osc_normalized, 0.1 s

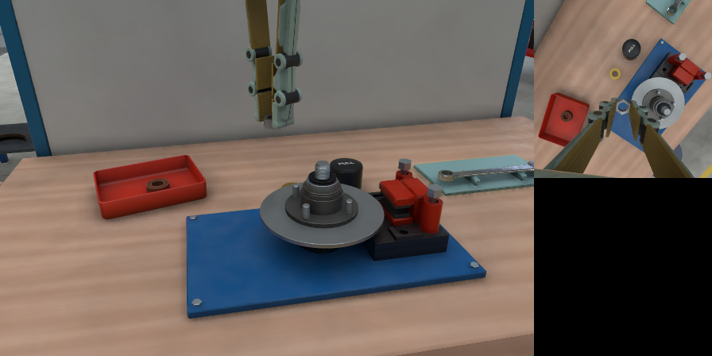R 753 -411 182, 1 0 -100, -89 -46 -1, 28. Camera 144 -305 372, 89 -14 -44, -16 -99 -3

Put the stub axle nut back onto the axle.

[-0.127, -0.057, 0.003, 0.006, 0.003, 0.049, 1.00]
